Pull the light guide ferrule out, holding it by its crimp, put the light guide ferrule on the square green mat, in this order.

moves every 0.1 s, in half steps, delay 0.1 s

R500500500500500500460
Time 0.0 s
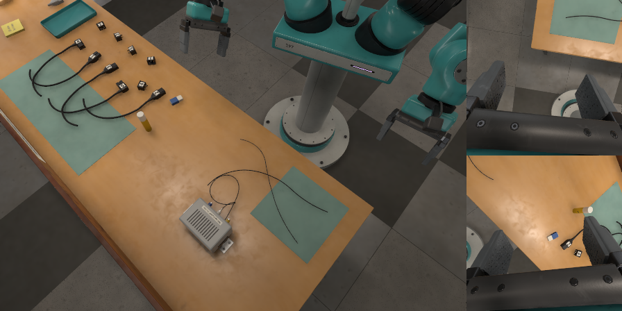C564 R473633394479580444413459473094 L589645324473585455427513568094

R496502487499504498460
R488504468499510496460
R479508448498518494460
R476512432498522494460
R475518416498528492466
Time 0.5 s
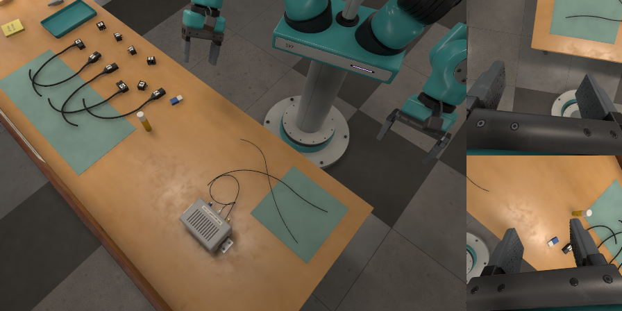C564 R469635384476581446409462484054 L589645324473585455427513568094

R478522406497532490500
R483528401496532489500
R489530401496532489500
R495534401497534490500
R502538403497534490500
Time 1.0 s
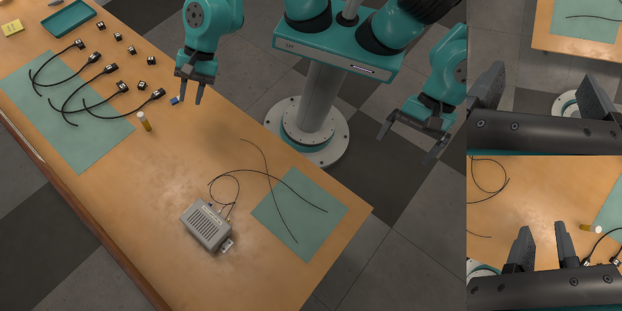C564 R464642357469582453405472513029 L589645324473585455427513568094

R511542404496534489500
R518546406496534489500
R524550410495534491500
R529554415495534491500
R538556421497534490500
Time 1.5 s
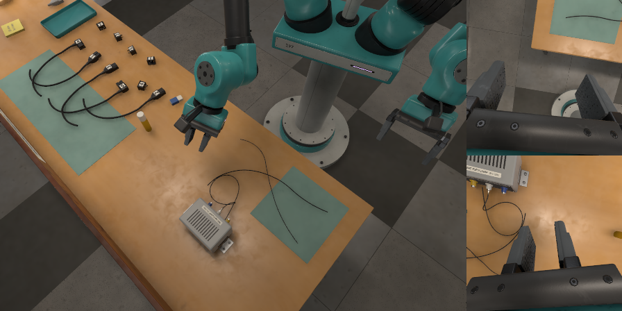C564 R469655332464585461412483544029 L589645324473585455427513568094

R541558426497532490500
R544556433498530492500
R542550447498526494500
R533540460498518494500
R526532471499514496500
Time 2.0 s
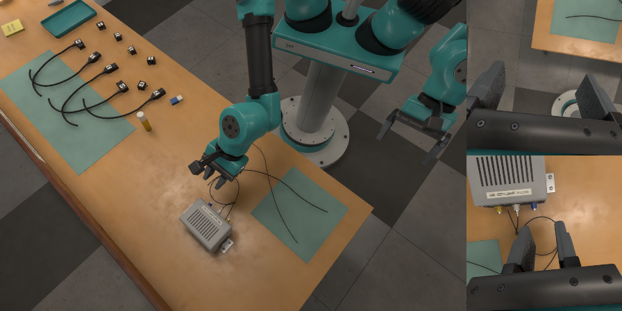C564 R479668317461587469424490564029 L589645324473585455427513568094

R516518484499510498500
hold
R502500499
hold
R500500500
R503508495502500499500
R506520487506498498500
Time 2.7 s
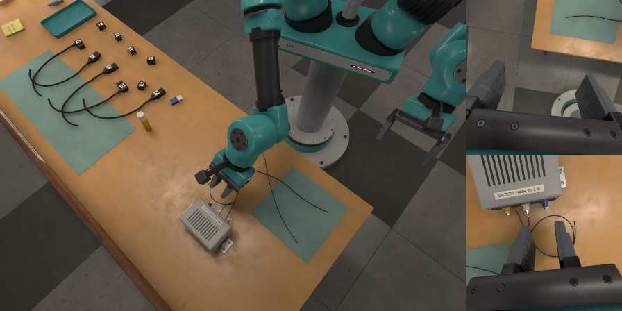C564 R482672313461587470428491569029 L589645324473585455427513568094

R508532480510498497500
R508536479513502496500
R508538480515502495500
R508536485515502493500
R503532491515502495500
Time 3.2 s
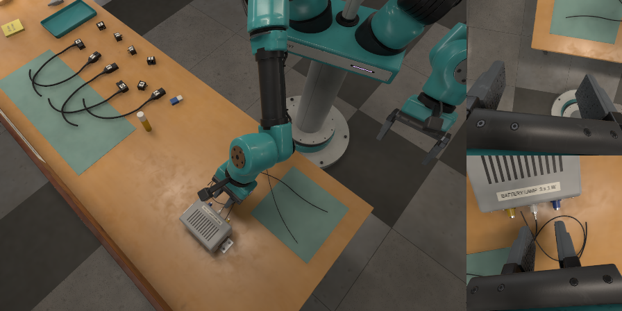C564 R484681308465591480428487568029 L589645324473585455427513568094

R502526493513502496500
R501524496510502497500
R499522498506502498495
R498518501
R498516501502500499500
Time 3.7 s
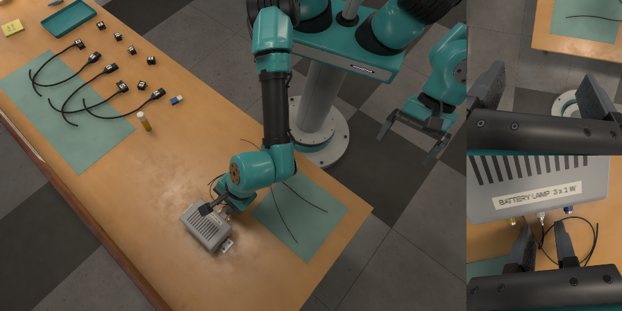C564 R484688307468594489428483568024 L589645324473585455427513568094

R498510501
hold
hold
R499500498500500500496
hold
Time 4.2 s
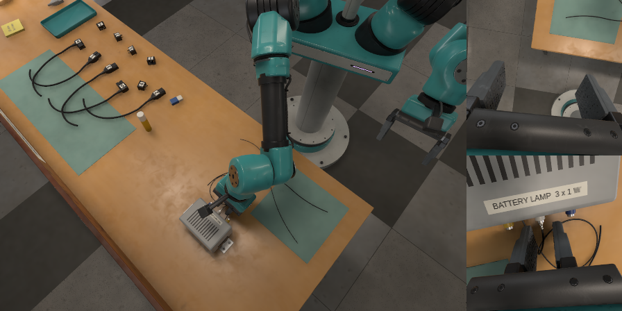C564 R484689307468594490428483567023 L589645324473585455427513568094

R500500500500500500496
hold
R500500500500500500496
hold
R500500500500500500497
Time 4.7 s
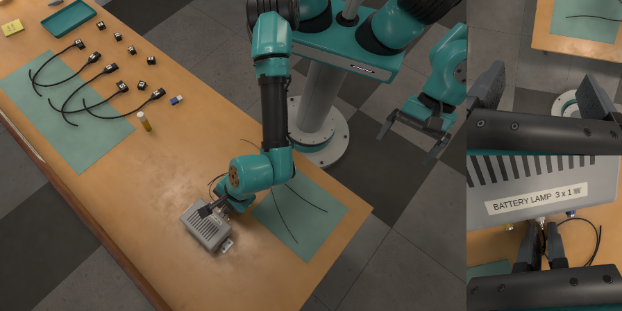C564 R484689307468594490428483567012 L589645324473585455427513568094

hold
R500500500500500500497
hold
hold
hold
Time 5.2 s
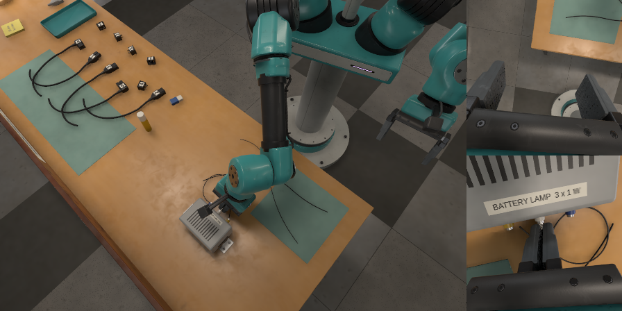C564 R484689307468594490428483568003 L589645324473585455427513568094

R505500503500500500497
R509500508
R513500513
R515498514500500500505
R518492515
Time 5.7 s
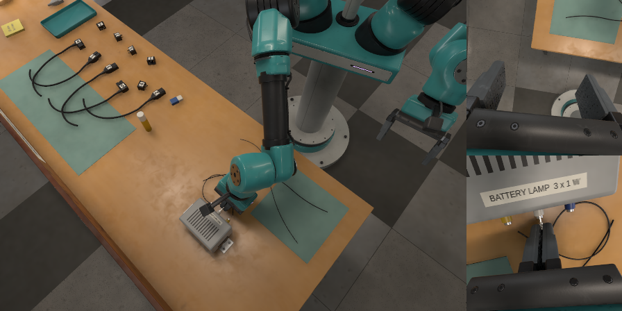C564 R486689309468594490428483568002 L589645324473585455427513568094

R519484515
R521472508495506497500
R525460498492512494500
R529446491489516493500
R531440486487520494500
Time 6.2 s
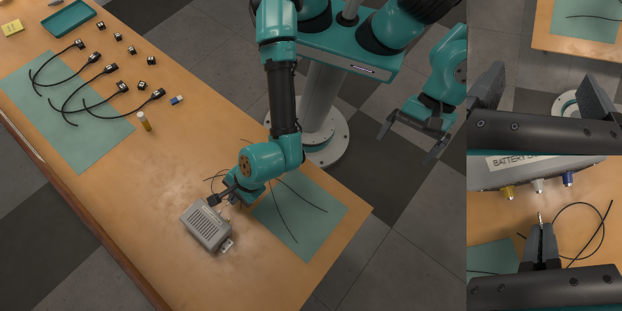C564 R492682310470594488432488572002 L589645324473585455427513568094

R529444484487520494500
R525456486490514495500
R516476491
hold
R500500500
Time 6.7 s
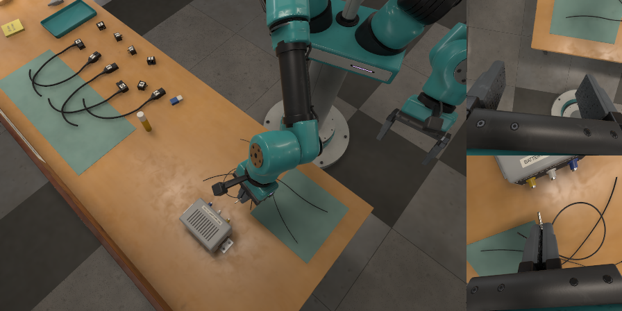C564 R498671307472594483441497581002 L589645324473585455427513568094

hold
R502498499500502500500
R511494490494506496500
R527490479489508493500
R541488470484510490500
R548488461481514487500
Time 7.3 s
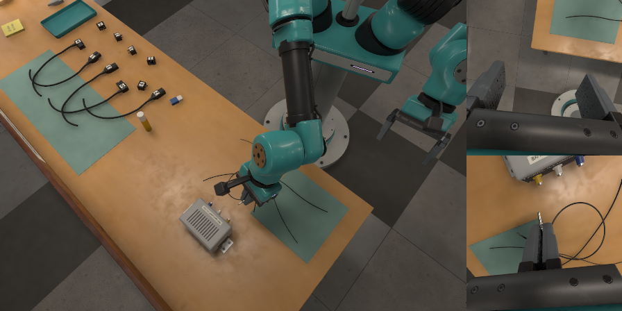C564 R502669304474594479445503583002 L589645324473585455427513568094

R557486450476516485500
R564490446474516483500
R564492444472516486500
R563494442470516486500
R563498442470516486500
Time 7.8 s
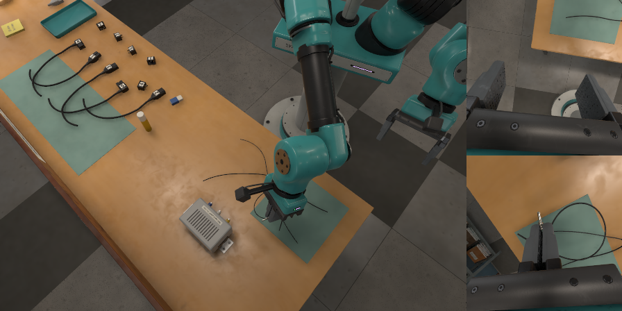C564 R518666290483590461461530587002 L589645324473585455427513568094

R558502446470516486500
R553504449469516489500
R549504455468518491500
R541508466470516493500
R537510471470514493500
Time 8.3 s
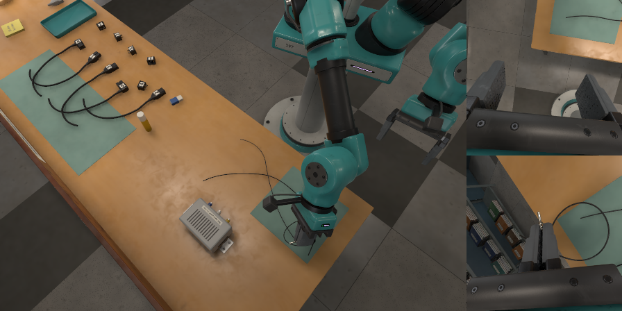C564 R533667276483578440479557579002 L589645324473585455427513568094

R533514485475512493500
R530520503479508494500
R514520529489504497500
R498516553
R489514564
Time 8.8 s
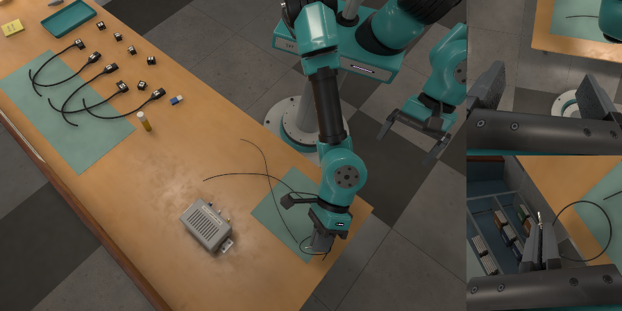C564 R540671276481567429488570570002 L589645324473585455427513568094

R486518568504498499500
R485524566510496497500
R485532566516494497500
R487538557520494496500
R491538545522492495500
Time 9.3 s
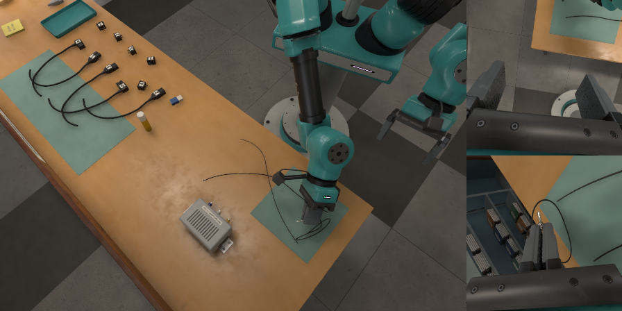C564 R538677293484572432487566574002 L589645324473585455427513568094

R492540534525492494500
R493538525525494494500
R497532518523494495500
R499530511522494495500
R500526506518496496500
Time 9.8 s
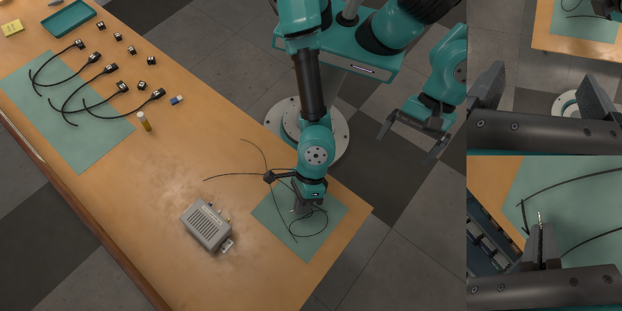C564 R536686302493585448485551585002 L589645324473585455427513568094

R499520504516498497500
R501512504512498498500
hold
hold
R500500500500500500522
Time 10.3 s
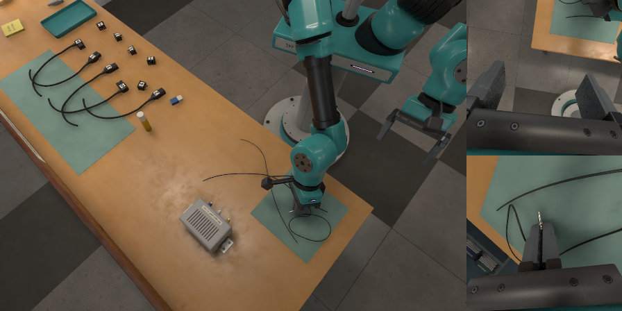C564 R536691303497591458484541590002 L589645324473585455427513568094

hold
R500498500
R500496500
R498492501
R490490501503500503500
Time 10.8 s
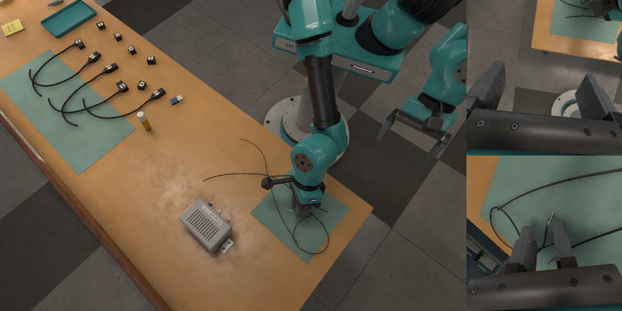C564 R536690303497591458484541590024 L589645324473585455427513568094

R482486502504498507500
R477478505506496511500
R475468508506496513500
R481456512509496516500
R487444519510496518500
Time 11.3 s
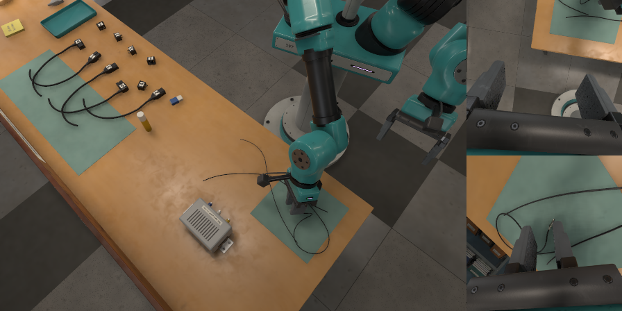C564 R531685304491592462479536591024 L589645324473585455427513568094

R498436520507494517500
R506440519507494515500
R512450517506496511500
R513460513505498509500
R507478508
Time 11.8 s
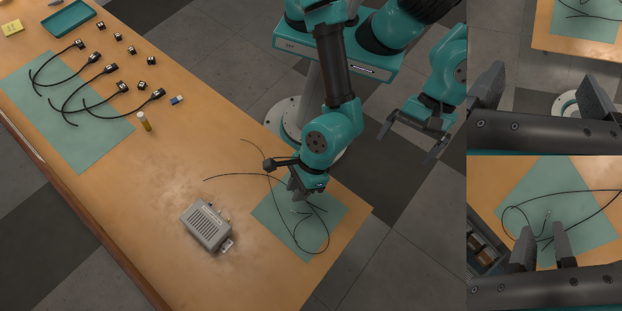C564 R531669310479592468470525592024 L589645324473585455427513568094

hold
hold
hold
hold
hold
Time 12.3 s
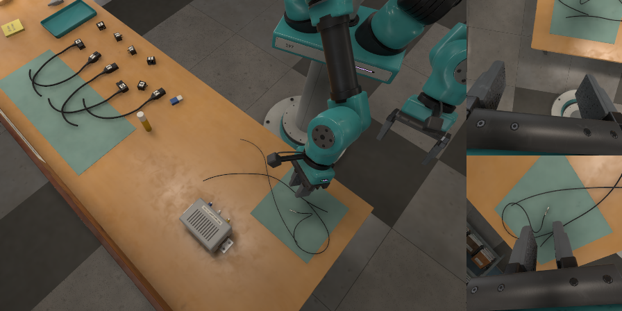C564 R532667310478592469470524592024 L589645324473585455427513568094

hold
hold
hold
hold
